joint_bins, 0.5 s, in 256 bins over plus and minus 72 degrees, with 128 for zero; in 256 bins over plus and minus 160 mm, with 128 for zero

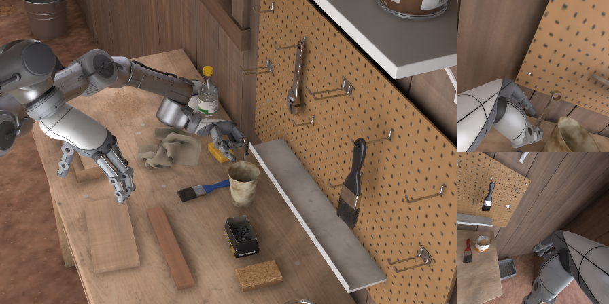R joints 150 46 -103 89 -64 77 -113, 485 44 660, 0 0 -100, 100 0 0, 104, tips 9 -10 133, 25 112 135, 7 113 135, -11 113 131. L joints 6 83 -56 41 -137 -41 -48, 444 826 100, 74 -45 -50, -52 -86 0, 16, tips 15 -29 134, 16 -73 135, 7 -48 80, -11 -44 71. Torso joints 881. Camera 1054 -768 1521, -29 71 -64, 92 38 1

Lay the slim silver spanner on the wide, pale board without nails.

128 128 128 128 128 128 128 255 128 128 128 128 128 128 128 128 128 128 128 128 132 125 127 126 125 129 128 15 128 125 128 128 133 127 128 129 128 128 128 128 128
